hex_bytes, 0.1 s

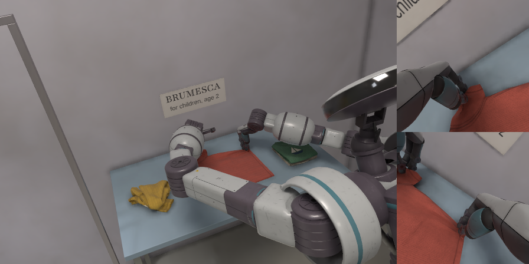R 121 1002 1407, 0 100 0, -32 0 95, 0, tips 21 51 154, 31 62 155, 6 63 154. L -150 998 1393, -1 100 -1, 34 -1 -94, 0, tips 22 -49 153, 34 -65 155, 6 -60 153. Base. Camera 1030, -7 53 85, 99 13 0

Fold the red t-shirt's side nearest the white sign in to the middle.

8017EE7F0800800800FFF8008008008008008008008008008038367BB800800800FFF800800800800800800800800800800800800
